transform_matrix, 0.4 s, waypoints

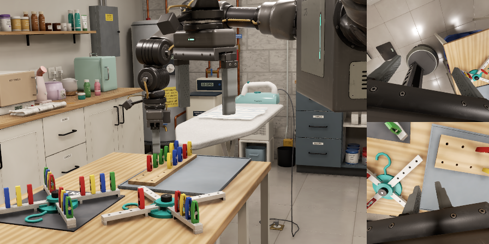R 519 -313 138, 0 0 -100, 3 -100 0, 31. L 383 312 355, 0 0 -100, 60 -80 0, 110. Base. Camera 400 1124 469, 2 -98 -17, -100 -2 -3
right matrix: 0.999 0.033 0.002 0.519 0.033 -0.999 0.004 -0.313 0.002 -0.004 -1.000 0.138; gripper: 0.031
left matrix: 0.801 0.598 -0.001 0.383 0.598 -0.801 -0.003 0.312 -0.003 0.002 -1.000 0.355; gripper: 0.110
base: 0.000 0.000 0.000

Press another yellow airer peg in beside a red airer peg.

right matrix: 0.948 -0.319 0.004 0.495 -0.319 -0.948 0.002 -0.478 0.003 -0.003 -1.000 0.118
left matrix: 0.801 0.599 -0.002 0.383 0.599 -0.801 -0.002 0.312 -0.003 0.001 -1.000 0.355
